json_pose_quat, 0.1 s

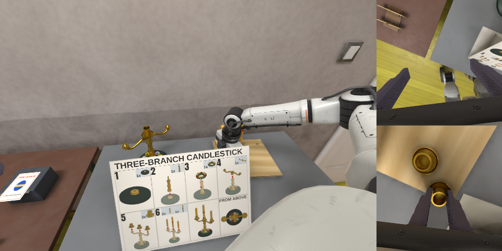R 390 -451 39, 0 0 -100, -96 29 0, 29. L 470 170 384, 0 0 -100, 0 -100 0, 128. Base. Head -38 37. Camera 139 -53 598, 63 -49 -60, -61 -79 0
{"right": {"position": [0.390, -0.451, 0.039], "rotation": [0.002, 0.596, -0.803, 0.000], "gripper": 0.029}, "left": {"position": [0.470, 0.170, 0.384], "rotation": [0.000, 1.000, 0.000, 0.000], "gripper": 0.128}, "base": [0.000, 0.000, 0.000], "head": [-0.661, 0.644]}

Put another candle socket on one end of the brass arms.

{"right": {"position": [0.390, -0.451, 0.055], "gripper": 0.000}, "head": [-0.658, 0.644]}
